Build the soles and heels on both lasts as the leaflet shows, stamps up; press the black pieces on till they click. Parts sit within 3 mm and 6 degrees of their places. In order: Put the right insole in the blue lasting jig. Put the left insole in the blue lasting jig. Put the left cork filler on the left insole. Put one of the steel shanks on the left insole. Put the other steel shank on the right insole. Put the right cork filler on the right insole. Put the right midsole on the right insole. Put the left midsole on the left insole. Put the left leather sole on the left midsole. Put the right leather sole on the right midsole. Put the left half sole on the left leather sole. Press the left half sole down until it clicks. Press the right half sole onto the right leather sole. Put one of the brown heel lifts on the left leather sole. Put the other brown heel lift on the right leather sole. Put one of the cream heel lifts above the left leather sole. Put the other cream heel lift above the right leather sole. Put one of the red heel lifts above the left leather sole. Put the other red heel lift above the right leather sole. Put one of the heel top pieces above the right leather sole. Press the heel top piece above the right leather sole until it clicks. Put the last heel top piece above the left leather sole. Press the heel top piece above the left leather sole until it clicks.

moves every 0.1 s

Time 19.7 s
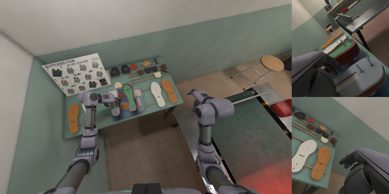C567 R575648307501600500496500600096t515488623i526605624m505606625r484606622l460602603e579649219 L436683315502600502406502466074t515497624i525409626m505408626r489459562l473461557e425646230

L500488500t500498500m500503500r500501504l500501504
L500478500
L500471500
L500472500
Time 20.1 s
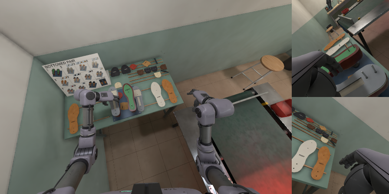C567 R575648307501600500496500600096t515488623i526605624m505606625r484606622l460602603e579649219 L436673315501600502406502466071t515496624i524410626m505410626r489460565l473462560e423645231

L500478500
L500488500
hold
hold
hold
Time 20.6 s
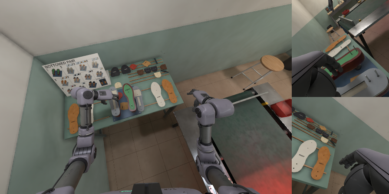C567 R575648307501600500496500600096t515488623i526605624m505606625r484606622l460602603e579649219 L436669315502600502406502466071t515496624i524410626m505410626r489460565l473462560e422644232

L498496498500494500500
L494492495500487500500
L490488491499479500500
L487485489499472500500
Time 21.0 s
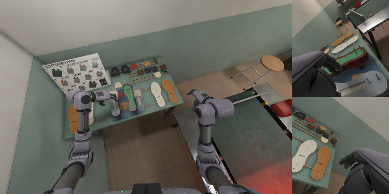C567 R575648307500600500496500600096t515488623i526605624m505606625r484606622l460602603e579649219 L433665312501600501416502446071t515496624i524410626m505410626r489460566l473462560e419645227

L487483489499469500500
L486482488499468500500
L486482488500468500500
L486482488500469500500
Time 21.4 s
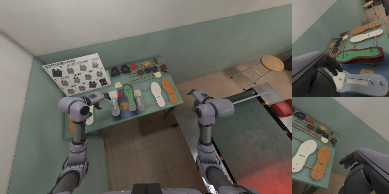C567 R575648307500600500496500600096t515488623i526605624m505606625r484606622l460602603e579649219 L427658307501600501449501414071t515496624i524410626m505410626r489460566l473462560e414646216

L486482488499468500500
L486483489499469500500
L488484490499472500500
L490486491499476501500
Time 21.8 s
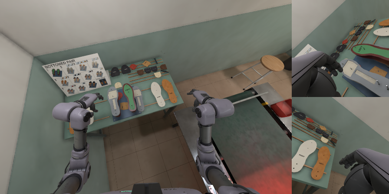C567 R575648307501600500496500600096t515488623i526605624m505606625r484606622l460602603e579649219 L422650303501600501489501401071t515496624i524410626m505410626r489460566l473462560e417647212

L493490493499482501500
L495494496499488500500
hold
L499499499500498501500
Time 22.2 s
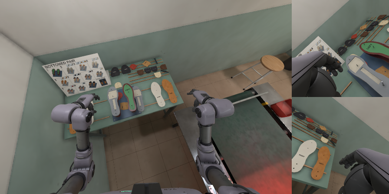C567 R575648307501600500496500600096t515488623i526605624m505606625r484606622l460602603e579649219 L420648301500600500504500400071t515496624i524410626m505410626r489460566l473462560e422649213

hold
L501501500
hold
Rt517509502i501507497m500503500r500501500
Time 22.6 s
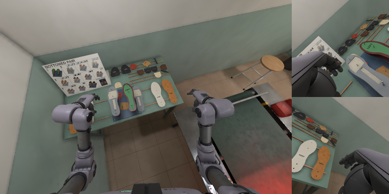C567 R575648307501600500496500600096t516488623i526606624m505606625r484606622l460602603e579649219 L420648301500600500504500400071t515496624i524410626m505410626r489460566l473462560e423649213

Rt548539497i502520490m500516497r499508497l500502499
Rt559569479i503529482m500529491r498521491l499507496
Rt537588459i504530476m500537482r497526486l497514489
Rt498579456m500529481r497526482l497515487
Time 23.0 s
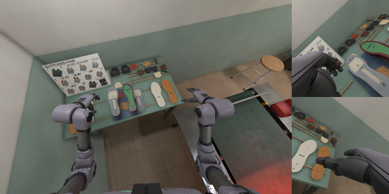C567 R575648307501600500496500600057t581568595i530637604m505642612r481630611l458611597e579649219 L420648301500600500504500400071t515496624i524410626m505410626r489460566l473462560e423649213

Rt481548471i501509490m500514489r498516486l497514486
Ri500504496m500507493r499510491
Rt488508497r499505495
Rt495503499 B501501501
